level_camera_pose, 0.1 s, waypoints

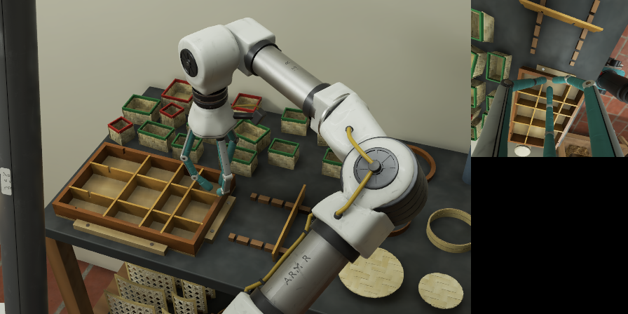R -69 841 875, -1 100 0, -58 0 -81, 15, tips 0 -14 199, 12 7 199, -12 7 200. Base. Camera 920, -3 66 75, 100 4 0
R483710469499600500442500419015t500500500i500500500m500500500 B500500500

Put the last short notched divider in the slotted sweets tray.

R500710463500600500403500475016
